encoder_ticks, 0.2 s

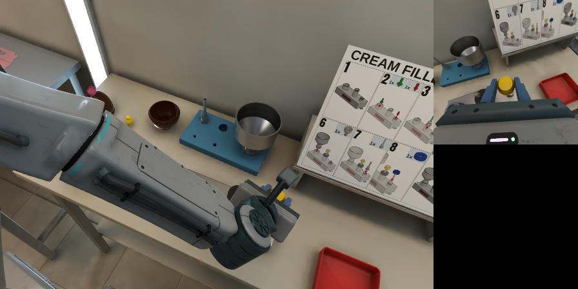R joints -22 29 -69 127 105 47 67, 532 -237 220, 75 -9 -66, -12 -99 -1, 37. Torso joints 549. Camera 219 -242 765, 53 26 -81, 51 -86 6
1796,2373,1259,3495,3240,2586,2816,37,549

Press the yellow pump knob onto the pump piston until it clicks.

1747,2341,1234,3532,3243,2560,2800,27,548
